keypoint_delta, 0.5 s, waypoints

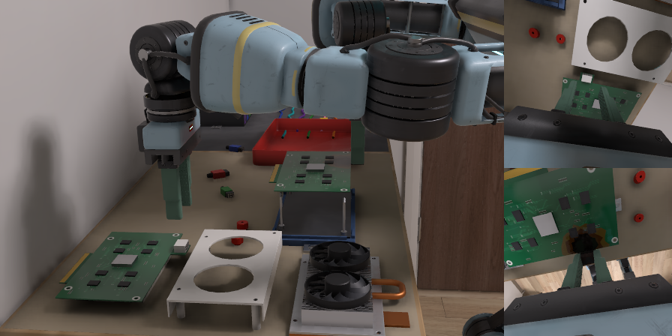R 160 314 1026, 0 100 0, 15 0 99, 21. L -111 318 837, 0 100 0, -16 0 -99, 40. Base. Camera 409, -1 31 95, 100 4 0

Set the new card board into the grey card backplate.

R503498570501500511499500488 L497546504501500498498500498 B500500500
